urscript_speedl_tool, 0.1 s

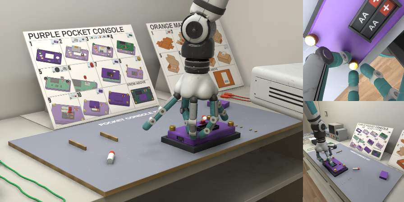R 113 363 1127, 0 100 0, 42 0 -91, 23, tips 0 -19 146, 112 -37 129, 12 16 146, -11 16 147, -113 -37 129. Base. Camera 424, 1 25 97, 100 -2 0

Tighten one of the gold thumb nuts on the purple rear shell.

speedl(in_tool([0.000, 0.000, 0.000, 0.00, 0.00, -0.08]), a=5)
rq_move(218)
set_thumb([0.000, 0.000, 0.000])
set_index([0.000, 0.000, 0.000])
set_middle([0.000, 0.000, 0.000])
set_ring([0.000, 0.000, 0.000])
set_little([0.000, 0.000, 0.000])
set_base([0.000, 0.000, 0.00])
